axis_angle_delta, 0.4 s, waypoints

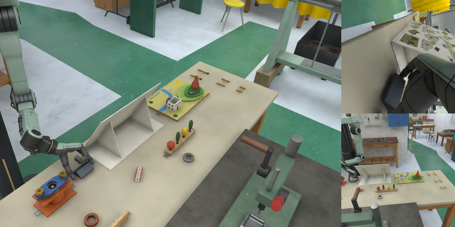R 113 -443 23, 13 -63 -77, 98 20 0, 64, tips 20 -1 149, 20 112 150, 8 53 89, -14 49 79. Base. Camera -324 -1347 1121, 58 53 -62, 71 -69 8

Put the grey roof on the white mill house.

position: 0.0 0.0 0.0; gripper: 4.6; thumb: 0.0 1.3 0.0; index: 0.0 -1.3 0.0; middle: 0.0 0.0 0.0; ring: 0.0 0.0 0.0
base: 0.0 0.0 0.0
